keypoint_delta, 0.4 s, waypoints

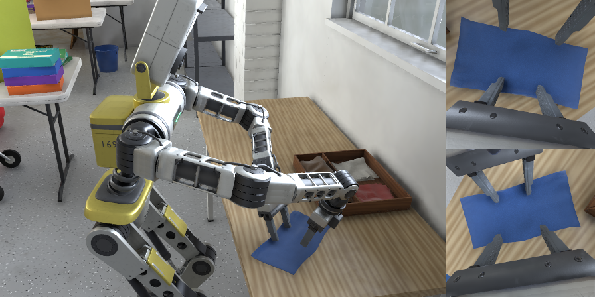R 254 817 1016, -28 94 20, 59 0 81, 79. L 172 847 1071, 27 94 -20, -59 0 -81, 67. Base. Camera 866, 0 47 89, 100 0 0

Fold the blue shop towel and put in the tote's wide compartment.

R500502500 L500505499
